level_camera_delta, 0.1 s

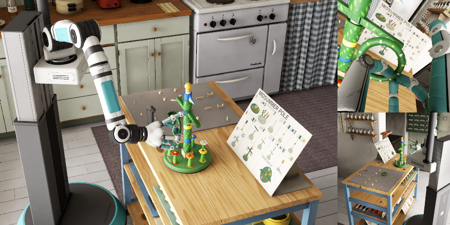R 37 1044 1625, 92 22 33, 25 35 -91, 9, tips 0 -12 132, 94 -31 143, 7 10 133, -7 10 133, -94 -30 142. Base. Camera 2073, 0 50 86, 100 1 0

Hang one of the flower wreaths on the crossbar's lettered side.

R523499492500502499491t500503497i500500499m498498498r501496498l500500500 B500500500
